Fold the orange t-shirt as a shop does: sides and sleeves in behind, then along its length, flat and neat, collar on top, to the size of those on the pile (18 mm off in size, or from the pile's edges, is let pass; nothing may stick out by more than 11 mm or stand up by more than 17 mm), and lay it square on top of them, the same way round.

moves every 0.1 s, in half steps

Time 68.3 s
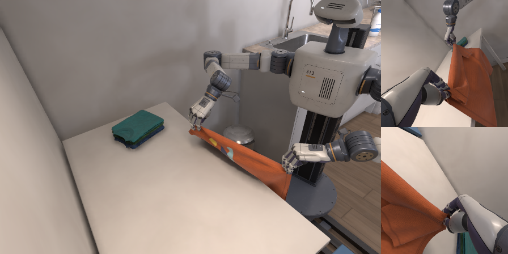C536 R496655463475597506436488424000t508551620i522553625m503562628r487550622l473551609e521618562 L573655398458591505584541464000t516457624i522445627m506448626r488453622l472451609e692641380

R460546462t509510496i498491496m501487494 L460544462
R458542460t509509497 L460542460498496500500
R460538460t509512495i498489495m502486494 L460540462496496500500
R460534460t510516492i499487494m502485493 L460536460
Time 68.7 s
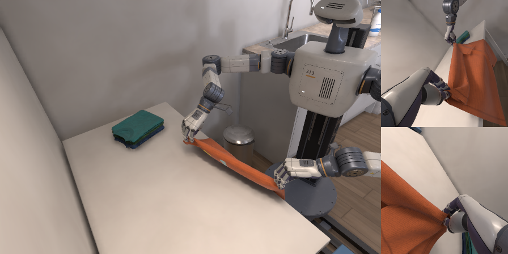C536 R488664455475597506436488424000t507551620i521553625m502562628r487550622l473551609e519622554 L565664390458591502585540465000t516457624i522445627m506448626r488453622l472451609e685646381

R458534460t511519490i499485493m502484493 L460534460496498500500
R458532458500500498500t510513494i498489495m502486494 L460532460
R460530458t508508497i497493497m502488495 L460530460496498500500
R460526460t508512495i496491496m502487494 L460526458496498500500
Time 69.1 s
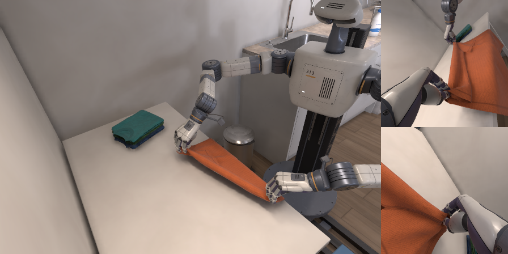C536 R480671446477597506436489424000t508551620i522552625m503562628r487550622l473551609e518625545 L557671381458591500585539465000t516457624i522445627m506448626r488453622l472451609e676649382

R460522460t509516492i498488494m502485493 L462524460496498500500
R462520460t509515494i498488495 L462522462496496500500
R464520462t508508497i498492497m501488495 L464520462
R464518464 L464518464496498500500
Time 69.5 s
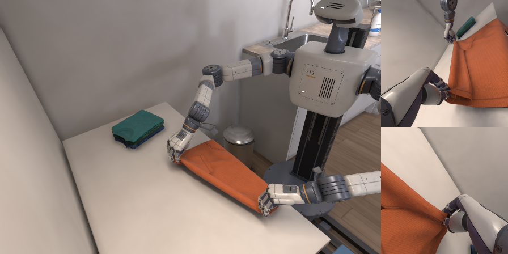C536 R472676438476597506436489424000t508551620i522553625m503562628r487550622l473551609e519628534 L549676373458591498586539466000t516457624i522445627m506448626r488453622l472451609e667650384

R464516464m501487494 L466516466496498498500
R466514466i498491496 L466514466
R468512467e508500454 L468512467496498500500
R471510469498500500500e508500454 L473512469496496500500
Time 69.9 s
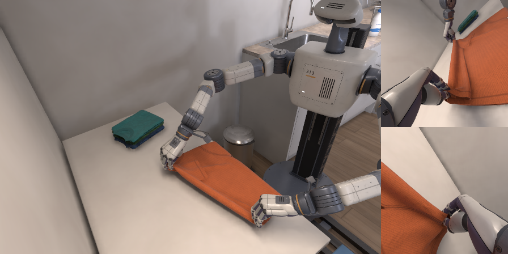C536 R465679431477597506436489424000t508550620i522552625m503562628r487550622l473551609e520629524 L542679366459591495586537466000t516457624i522445627m506448626r488453622l472451609e657650386

R473508469e510500453 L473510471496496500500
R475510473500500500500 L475508473
R477508475 L477508477496498500500
R479506479500500500500 L479506477
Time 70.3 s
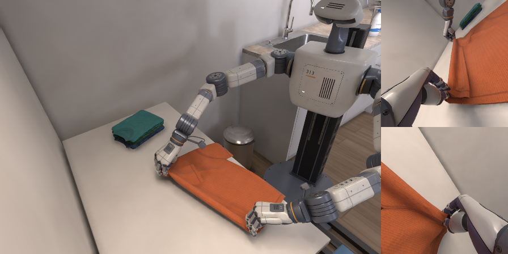C536 R460681425477597506436489424000t508550620i521552625m503562628r487550622l473551609e523629515 L537681360459591493587537467000t516457624i522445627m506448626r488453622l472451609e649648389

R483504481 L483504481496498500500
R489502488 L489502488
L496502496498498500500
L500500500
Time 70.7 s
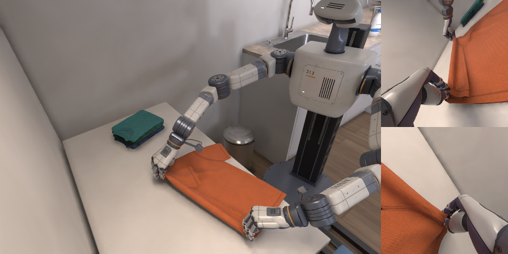C536 R457681422477597506436489424000t508550620i521552625m503562628r487550622l473551609e524629510 L534682357459591491587536467000t516457624i522445627m506448626r488453622l472451609e645647390

hold
hold
hold
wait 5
R498504498 L500502498
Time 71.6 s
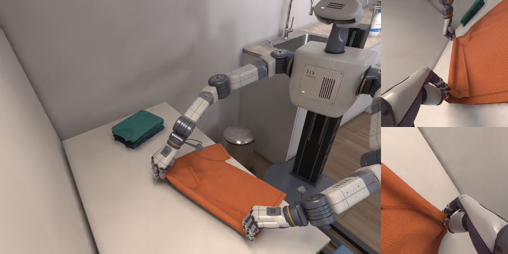C536 R457681422477597505436489424000t508550620i521552625m503562628r487550622l473551609e524629510 L534682358459591490587536467000t516457624i522445627m506448626r488453622l472451609e646647390

R496506496502500498500 L498504496502500498500
R496510494 L494506494
R494510494502500498500 L494506492502500498500
R494510494502500498500 L494506492502500498500
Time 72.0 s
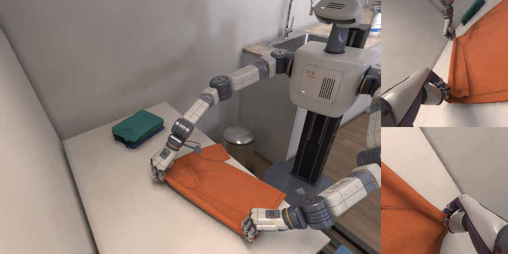C536 R456683421479597507436491424000t508550620i521552625m503562628r487550622l473551609e526630506 L533683356460591492588535468000t516457624i522445627m506448626r488453622l472451609e643646391

R494508494 L494504492502500498500
R496508492502500500500 L494504494
R496508494 L496504496
L498502496
